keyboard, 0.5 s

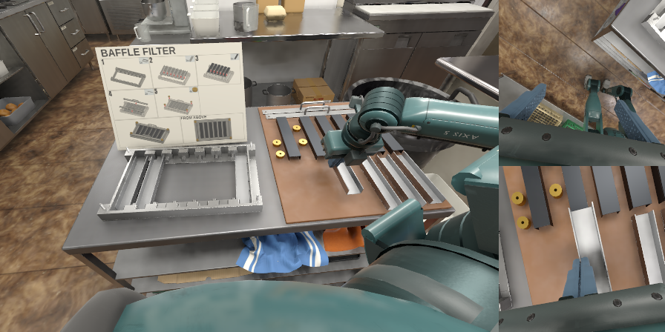R 216 403 402, -3 94 34, 99 0 11, 1. L -394 248 47, -1 100 0, 87 1 50, 110. Base. Head -30 46. Camera 488, 0 72 69, 100 0 0

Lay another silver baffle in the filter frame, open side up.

R> a121 r1 w8 e1 x1
